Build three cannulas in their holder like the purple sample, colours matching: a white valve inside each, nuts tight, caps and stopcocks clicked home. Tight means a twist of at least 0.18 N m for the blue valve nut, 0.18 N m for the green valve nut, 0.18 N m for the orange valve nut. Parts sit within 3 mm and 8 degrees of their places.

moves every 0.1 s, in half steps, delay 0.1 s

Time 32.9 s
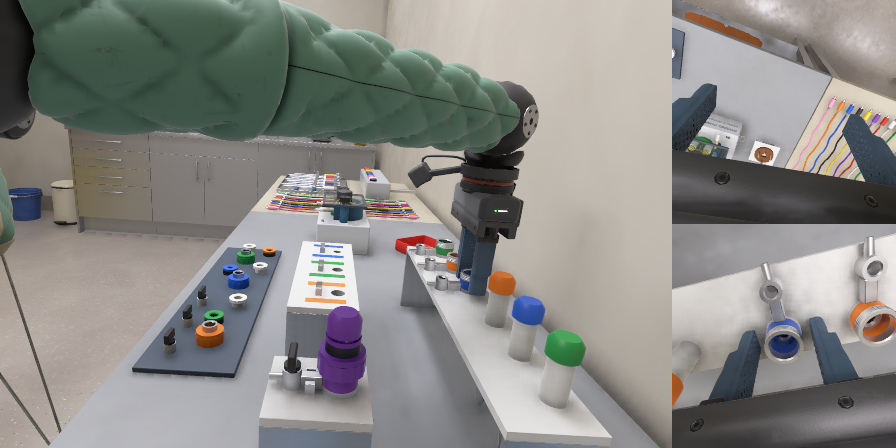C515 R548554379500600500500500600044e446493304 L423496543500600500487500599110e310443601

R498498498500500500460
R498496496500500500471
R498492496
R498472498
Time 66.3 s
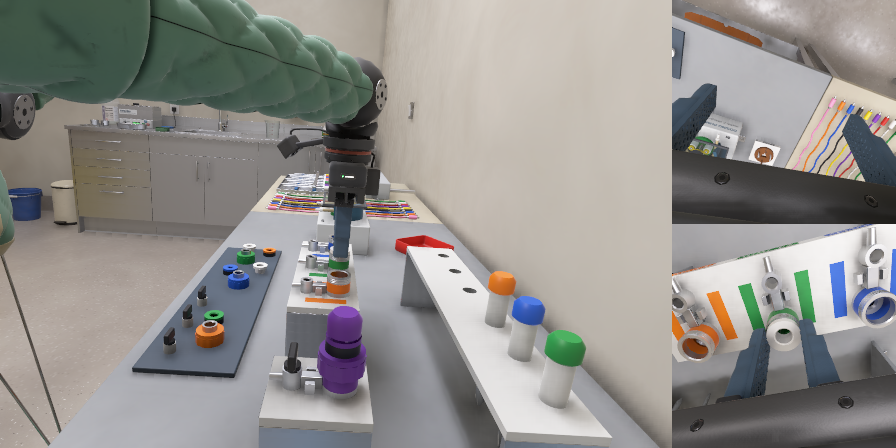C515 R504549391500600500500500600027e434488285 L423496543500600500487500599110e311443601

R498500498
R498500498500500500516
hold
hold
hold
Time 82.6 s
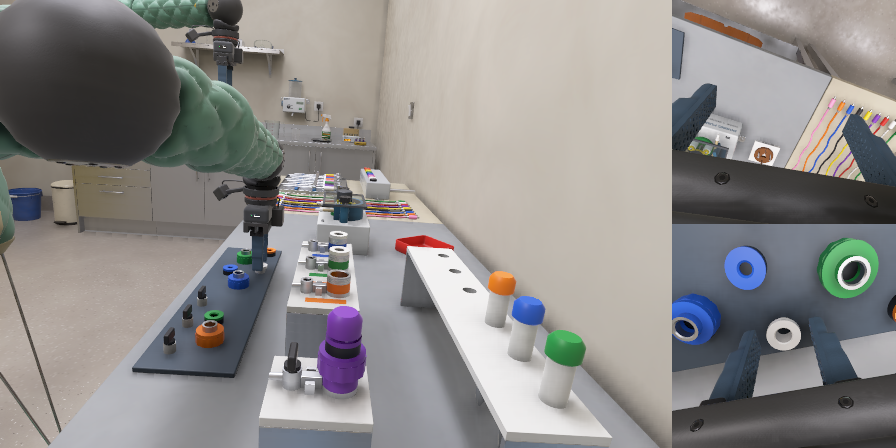C515 R465579448500600500500500600043e454498325 L423496543500600500487500599110e311442601

R500498498500500500460
R498498498500500500460
hold
hold
R500494496
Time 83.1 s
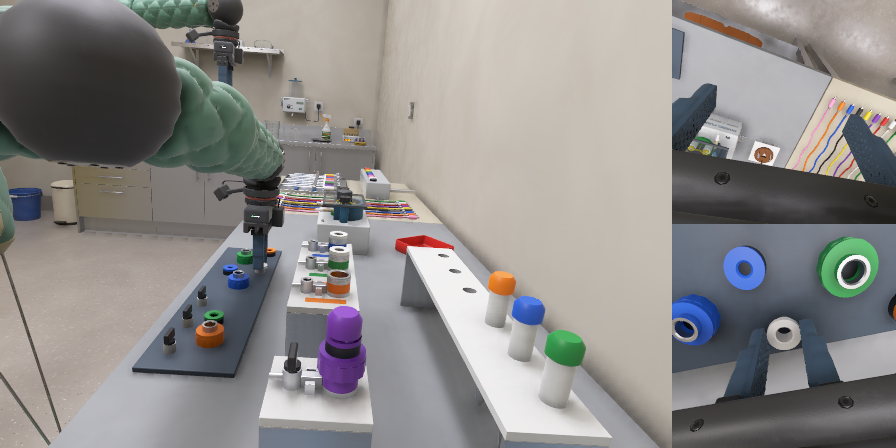C515 R465579448500600500500500600028e454498325 L423496543500600500487500599110e311442601

R501478484
R501460468
R505446443e482476453
R509440423e472470432
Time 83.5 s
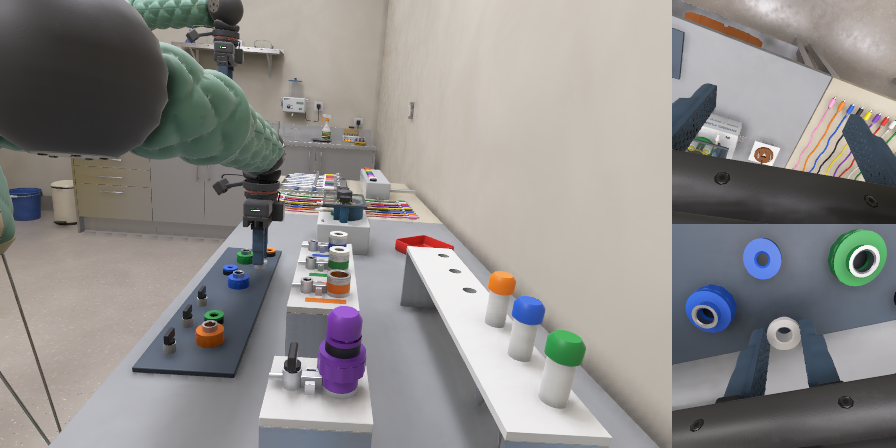C515 R466573442500600500500500600028e452495318 L423496543500600500487500599110e311442601

R518438412e467476425
R524440408e463480421
R528444409e464484429
R532448409e462488431
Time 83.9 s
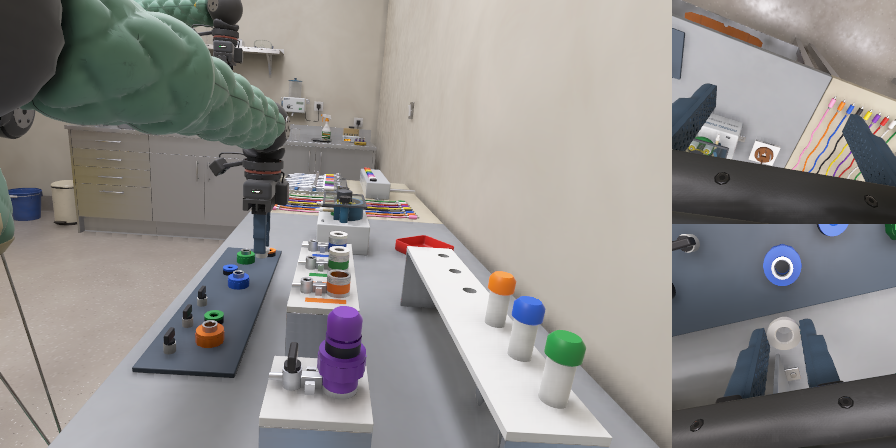C515 R471561423500600500500500600028e443489301 L423496543500600500487500599110e311443601

R534450411e462488437
R538452410e463492441
R542454410500500500500e463494445
R548456407
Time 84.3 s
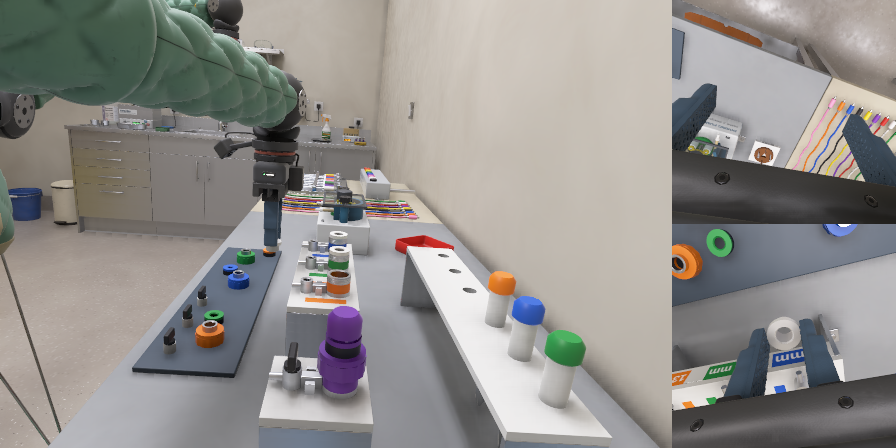C515 R479551404500600500500500600028e434487286 L423496543500600500487500599110e311443602

R549458411
R555460411
R557468415e475502468
R561472412e480496478
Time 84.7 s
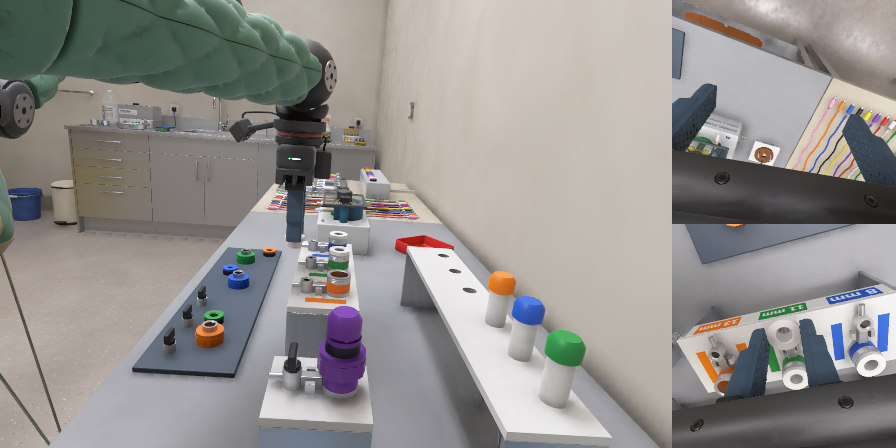C515 R491543387500600500500500600028e427487277 L423496543500600500487500599110e311443602

R559482419
R556492427
R540508448
R525518470
